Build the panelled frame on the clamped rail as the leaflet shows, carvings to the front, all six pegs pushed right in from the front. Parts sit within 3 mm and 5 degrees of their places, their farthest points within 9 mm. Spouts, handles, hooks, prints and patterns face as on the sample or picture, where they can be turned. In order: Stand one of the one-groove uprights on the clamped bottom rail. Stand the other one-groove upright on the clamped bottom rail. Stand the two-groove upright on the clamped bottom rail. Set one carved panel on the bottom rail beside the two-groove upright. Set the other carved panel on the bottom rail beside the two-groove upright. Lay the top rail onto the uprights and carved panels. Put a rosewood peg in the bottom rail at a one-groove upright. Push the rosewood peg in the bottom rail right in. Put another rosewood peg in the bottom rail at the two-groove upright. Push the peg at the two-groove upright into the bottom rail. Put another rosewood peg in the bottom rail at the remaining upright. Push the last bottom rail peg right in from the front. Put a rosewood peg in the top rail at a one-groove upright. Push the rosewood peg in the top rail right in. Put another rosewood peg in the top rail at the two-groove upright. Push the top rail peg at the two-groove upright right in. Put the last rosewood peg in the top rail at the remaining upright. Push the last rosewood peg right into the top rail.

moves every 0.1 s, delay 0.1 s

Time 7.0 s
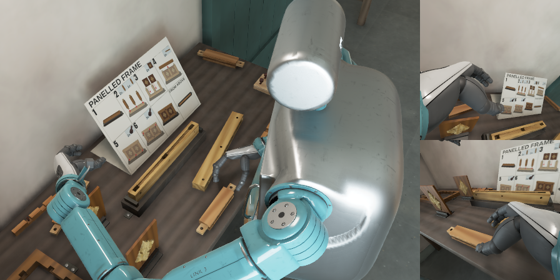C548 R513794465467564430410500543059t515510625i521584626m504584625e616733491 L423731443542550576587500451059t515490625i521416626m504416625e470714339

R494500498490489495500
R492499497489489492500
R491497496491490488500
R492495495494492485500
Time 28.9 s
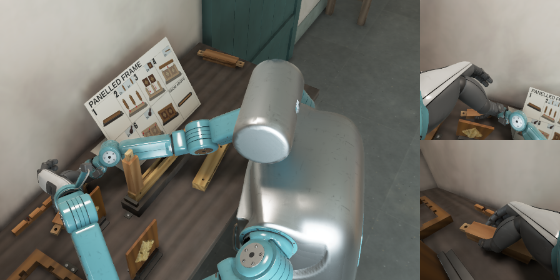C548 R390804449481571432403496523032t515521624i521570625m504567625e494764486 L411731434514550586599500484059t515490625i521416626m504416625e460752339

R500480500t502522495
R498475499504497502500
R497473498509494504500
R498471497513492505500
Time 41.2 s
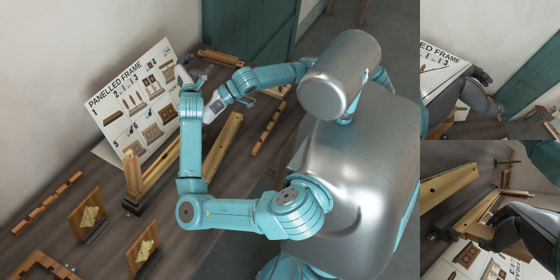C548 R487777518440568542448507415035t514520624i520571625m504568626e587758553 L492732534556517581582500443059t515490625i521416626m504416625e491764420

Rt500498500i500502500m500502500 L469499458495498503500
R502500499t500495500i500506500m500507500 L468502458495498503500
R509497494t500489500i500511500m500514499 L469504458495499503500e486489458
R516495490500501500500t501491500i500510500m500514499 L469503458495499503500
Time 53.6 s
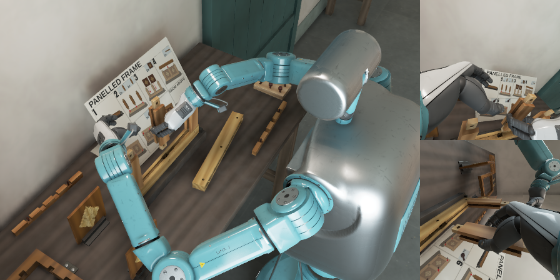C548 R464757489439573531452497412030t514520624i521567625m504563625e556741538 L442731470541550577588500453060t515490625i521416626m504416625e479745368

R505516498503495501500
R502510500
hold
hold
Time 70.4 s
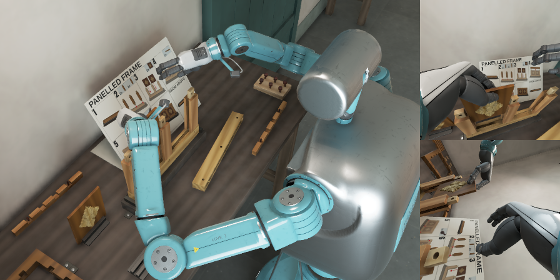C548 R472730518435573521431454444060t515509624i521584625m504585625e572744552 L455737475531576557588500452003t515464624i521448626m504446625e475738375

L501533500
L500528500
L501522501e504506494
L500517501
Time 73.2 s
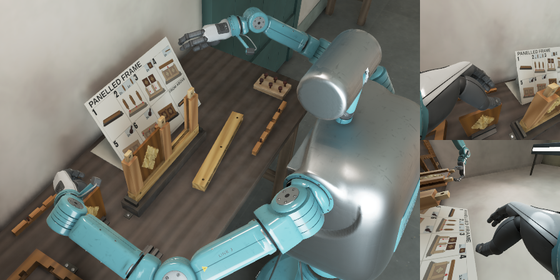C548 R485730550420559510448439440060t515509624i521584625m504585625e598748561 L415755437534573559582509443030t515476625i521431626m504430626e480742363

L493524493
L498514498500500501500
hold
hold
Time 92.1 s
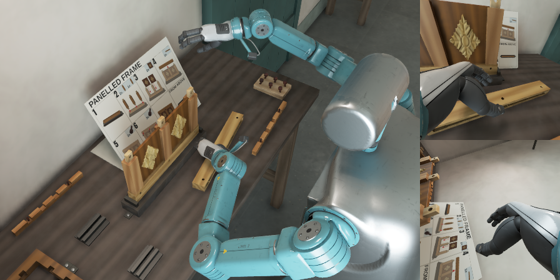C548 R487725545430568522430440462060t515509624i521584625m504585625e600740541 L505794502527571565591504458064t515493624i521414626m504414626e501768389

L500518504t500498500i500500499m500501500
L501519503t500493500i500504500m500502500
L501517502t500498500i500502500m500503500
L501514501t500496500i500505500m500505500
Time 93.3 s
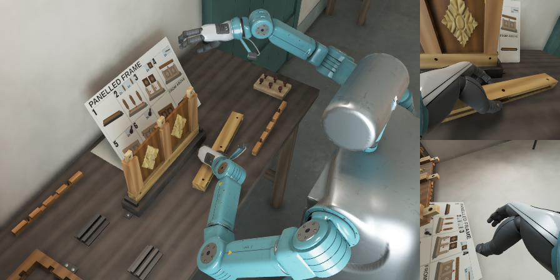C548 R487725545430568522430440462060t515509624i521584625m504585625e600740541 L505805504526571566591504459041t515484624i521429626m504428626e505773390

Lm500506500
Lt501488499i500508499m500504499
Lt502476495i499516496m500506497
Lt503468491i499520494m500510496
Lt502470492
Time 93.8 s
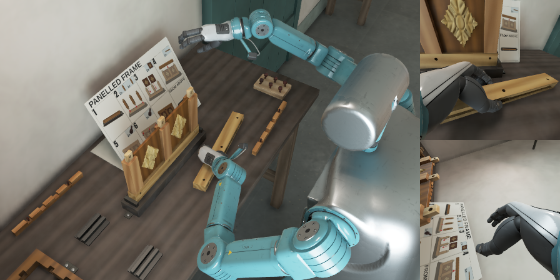C548 R487725545430568522430440462060t515509624i521584625m504585625e600740541 L505805504526571566591504459037t515482624i521430625m505430625e505773390

Li500520495m500512497
Rt500503500i500497500m500497500 L500500500i500520494m500512496
R499499496497501498500t500506500i500495500m500495500 L500492500e494494501
R498498491493503496500i500495500m500495500 L500481500
R497497486489505493500t500503500i500498500m500499500 L499471499501501502500t503473493i499517495m500511497
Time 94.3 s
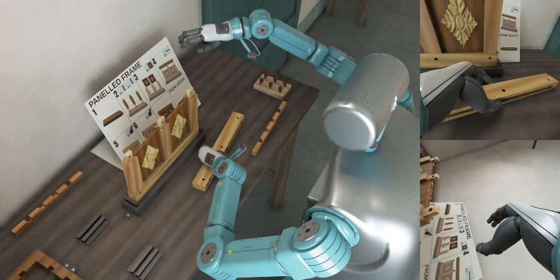C548 R487725544431569521429440463055t515512624i521581625m504582625e599740541 L506804504526571566591504459036t515481624i522431625m505430625e505772390

R497496483487506492500t500509499i500494499m500497499 L499467497503501505500t503475494i499516496m500510497
R496495480486507491500t500501500i500499500m500499500 L496464493506502510500t503473493i499517495
R496496480485507490500t500506500i500496500m500496500 L493462488507502514500t504470492i499519494m500512496e489492485
R495495480484507490500t500497500i500502500m500499500 L489460483508502516500e487490479
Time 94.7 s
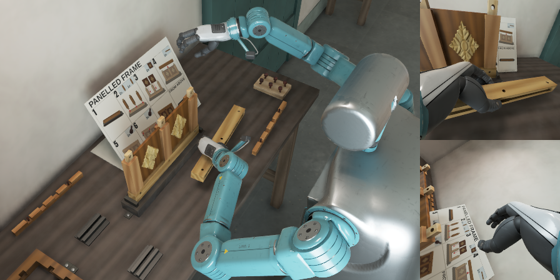C548 R486724537440579513420443480044t515519624i521576625m504579625e594738540 L504791503522570568590513458036t514481624i522431625m505430625e501769388

R495495480484507491500t500497500i500502500 L487460480509503516500e487491475
R495495479485507491500m500501500 L485461477509503516500e488491471
R495496480485507490500 L483462475509503516500e489490469
R495495480485507490500 L483461475509503516500e491488469
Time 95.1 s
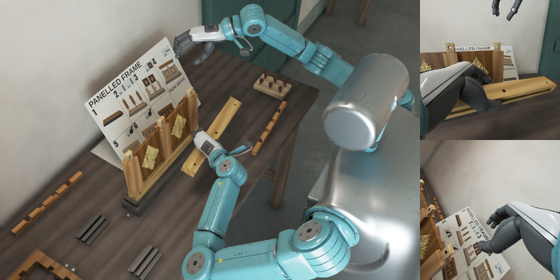C548 R484723528452588499412452501047t515516624i521578625m504578625e586733537 L499774495509565576583538458036t515481624i522431625m505431625e496765378

R495495479485506490500 L483462475509502516500e492488469
R495493479485506491500 L484461476509502517500e494488470
R495494479484507491500 L484461477509503517500e496488471
R495493479485507491500 L485461478509503516500e497488472
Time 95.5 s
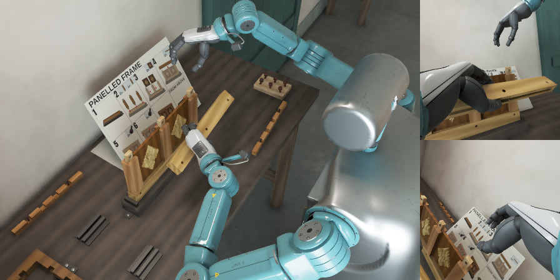C548 R482721519465592483407468519048t515516624i521578625m504578625e579728533 L491757485497555584569562462036t515481624i522431625m505431625e492760365

R494493478485507490500 L485462478509503516500e499490474
R494493478485507490500 L486463479509502515500e500492477
R494493478485507491500 L486467481508502514500e501493480
R494493479485507491500 L490473486507502511500e502496486
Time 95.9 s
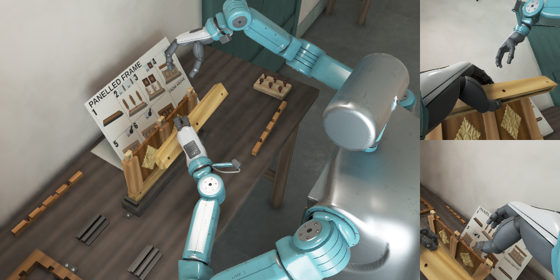C548 R480718509475590465407487534048t515516624i521578625m504578625e571723528 L484741476489542590550581469036t515481624i522431625m505431625e491755354

R495494479484507491500 L493481490505501508500
R495494479484507491500 L496491495
R495496479485507490500 L499497499501500501500
R496497480485507490500
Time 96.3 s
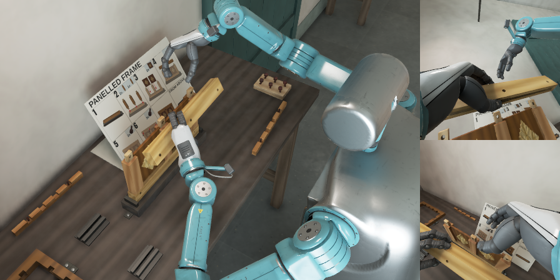C548 R478715499482583447411509544048t515516624i521578625m504578625e565719522 L481732471486534593539588474036t515481624i522431625m505431625e492754350

R497499481485507491500
R498501483485507491500 L500500500
R500504485485506491500
R501508487485506491500
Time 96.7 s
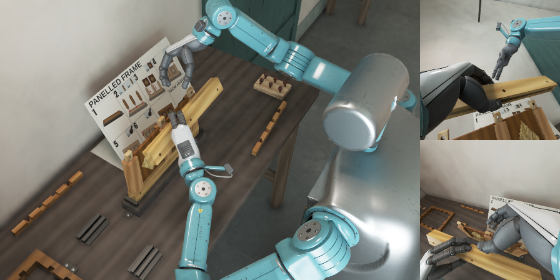C548 R477714490486571431419531549048t515516624i521578625m504578625e561717516 L481732471486533593539588474036t515481624i522431625m505431625e492754350

R503511489486506492500
R505514491491504494500
R506515492496502497500e505513507
R504510495e506507507
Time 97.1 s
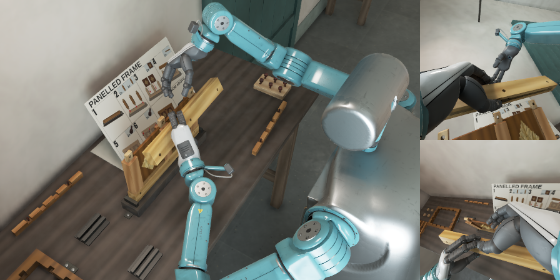C548 R478718485488559420427549547048t515516624i521578625m504578625e560722515 L481732472486533593539588474036t515481624i522431625m505431625e492754350

hold
hold
hold
hold
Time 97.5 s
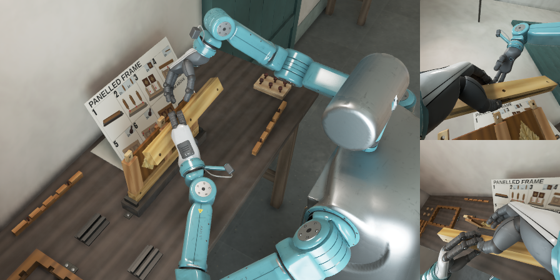C548 R479720484487558420428550547048t515516624i521578625m504578625e562724517 L481732471486533593539588475036t515481624i522431625m505431625e492754350

hold
R501508497498498501500t500504500i500495500m500496500
R503517494496497501500t500505500i500497500m500499500
R505522493497497500500t500502500i500499500m500498500
R507521492t500501500i500499500
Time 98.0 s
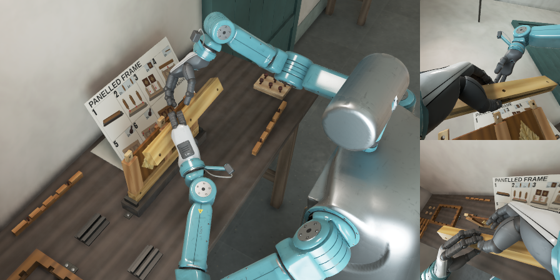C548 R479724482489556418426551544042t515518624i521575625m504576625e562727518 L481732471486533593539588475036t515481624i522431625m505431625e492754350

R508518492t500506500i500495500m500497500
R507515493t500504500i500496500m500496500
R504509496499500500500t500504500i500496500m500495500
Rt500503500i500496500m500495500
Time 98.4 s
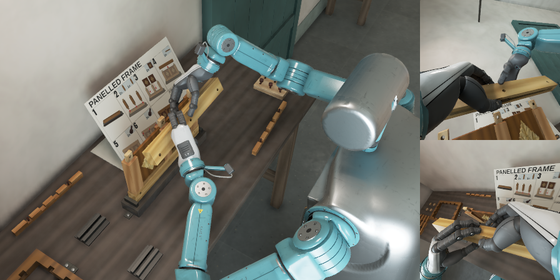C548 R482731479490555417426551543035t515522624i521572625m504573625e565735519 L481732472486533593539588474036t515481624i522431625m505431625e492754350

Rt500503500i500496500m500495500
Rt500503500i500496500m500495500
Rt500504500i500496500m500495500
Rt500499500i500496500m500498500
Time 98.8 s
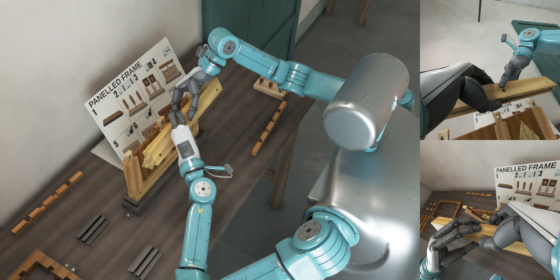C548 R482732479490554417426551543028t515525624i521567625m504567625e565736519 L481732471486533593539588475036t515481624i522431625m505431625e492754350

Rt500502500i500499500
Rt500509498i500496499m500498499
Rt501516496i499493498m500496498
Rt501518495i499490497m500494498
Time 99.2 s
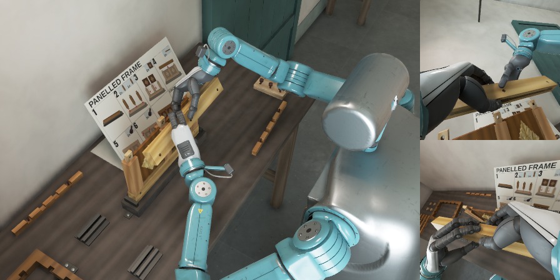C548 R482732479490554417426551543025t515526624i521566625m504566625e565736519 L481732471486533593539588474036t515481624i522431625m505431625e492754350

hold
Ri500489497m501493498
Lt503477495i499515496m500508498
Lt501492499i499505499m500503499
Lt500501500i500499500m500499500
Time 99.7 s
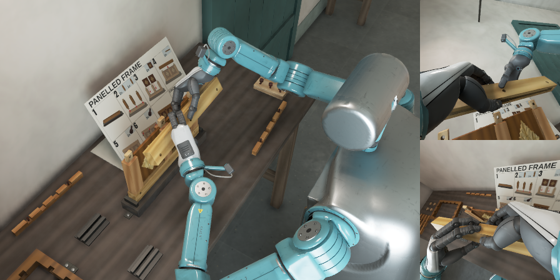C548 R482732479490554417426551543024t515527624i521565625m504566625e565736519 L481732471486533593539588475036t515482624i522431625m505431626e492754350

Lt500501500i500499500m500499500
Lt500501500i500498500m500498500
Lt500501500i500498500m500498500
Lt500504500i500493500m500493500
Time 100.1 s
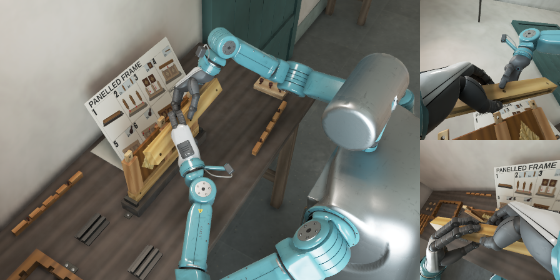C548 R482732479490554417426552543024t515527624i522565625m505566625e565736519 L481732471486533593539588475041t515485625i522429626m505429626e492754350

Lt501509500i500488500m500488500
Lt501511500i500487500m500487500
Lt500506500
Lt500501500
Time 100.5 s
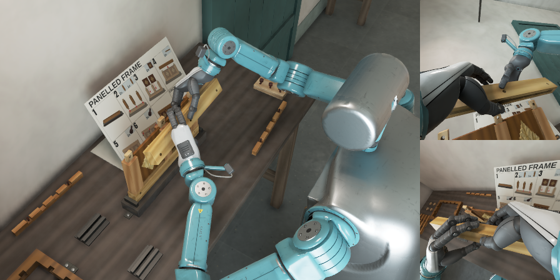C548 R482732479490554417426551543024t515527624i522565625m505566626e565736519 L481732471486533593539588475063t515494625i522416626m505416626e492754350

Lm499498500
Rt503517496
hold
hold
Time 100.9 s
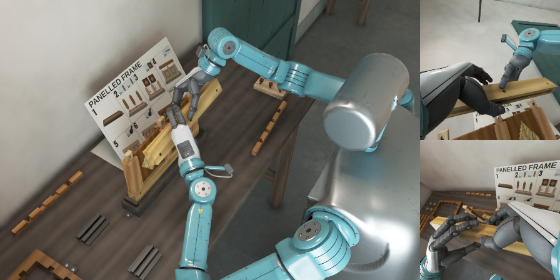C548 R482732479490554417426551543024t515527624i522565625m505566626e565736519 L481732471486533593539588475065t515493625i522414626m504413626e492754350

L500499499
L502498498
L507494493
L513490487
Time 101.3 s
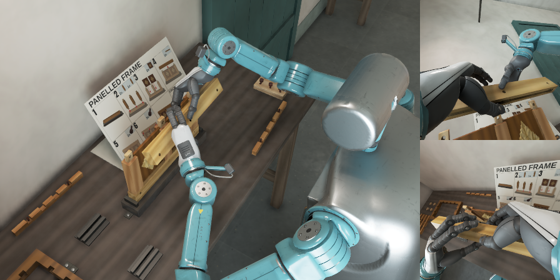C548 R482732479490554417426551543024t516527624i522565625m505566626e565736519 L481731471486533593540588475065t515493625i522414626m504413626e492754350

L514488484500500499500
R500499500501500501500 L511489486500499496500
R496500502502500503500 L499497491499497490500
R492499505504500505500 L486507494498496485500
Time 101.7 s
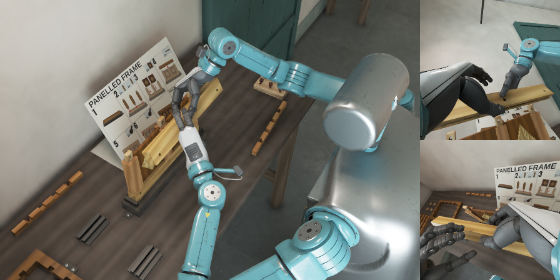C548 R482732479489555417425550543024t516527624i522565625m505566626e565736519 L486727465486534593544587475065t515493625i522414626m504413626e492750345

R487499507507501508500 L476518491497496483500
R484497508509501511500 L471526484495496483500e504490482
R481496509510501513500 L470532477494496483500e507486475
R479494511510501513500 L470535473493496483500
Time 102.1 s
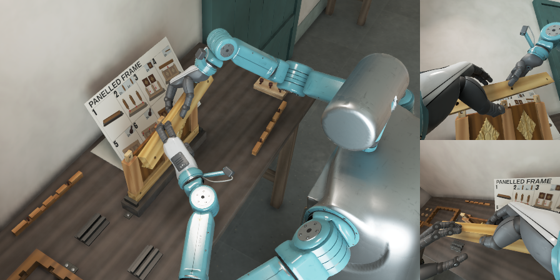C548 R476732482481562424420536548024t516527624i522565625m505566625e565736519 L476735460490542590565572473066t515493625i522414626m504412626e493747340

R478493512510501513500 L471535471493496483500m500502499
R478493512510502514500 L472536469493497484500
R482496510509502514500 L473536469495497484500m500505499
R488503507508501512500i499495498m500489496 L472535470497497484500
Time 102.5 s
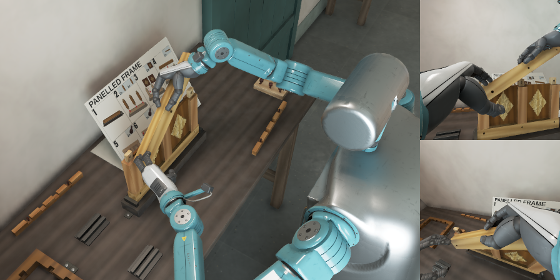C548 R466730488468568434416512553017t517531624i521557623m504568626e564734518 L464751447497552585581551471065t515493625i522413626m504413625e497741329

R494510504505501507500m500486495 L471534472500496484500m500500501
R497514501502501504500 L471531475502496486500
R499510500 L477525481502497489500m500499500
L483517487502498493500
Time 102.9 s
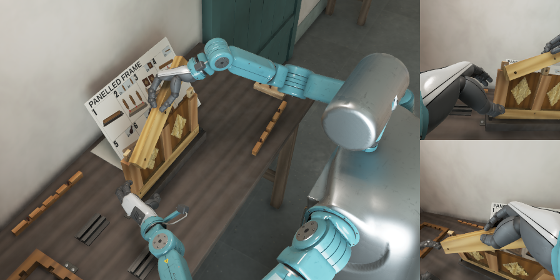C548 R464733489461568439416500554015t517532623i520556622m503568627e565738518 L452765436505552585591532475065t515493625i522413626m504414626e500739324

Rt499511497i500498500m501485494 L491509493
L497503498500499499500
hold
hold
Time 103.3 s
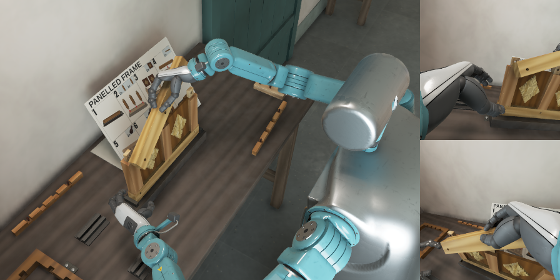C548 R464733489460568438416500554015t517532624i521555623m503568627e565739518 L449768434506550586593528477065t515493625i522413626m504413625e501740323

hold
hold
Rt498511497i500499500 L503490504501498499500t500496500i499504500m500505500
L505478508501495497500
L505466513499492493500t500496500i500504500m500505500e490481505
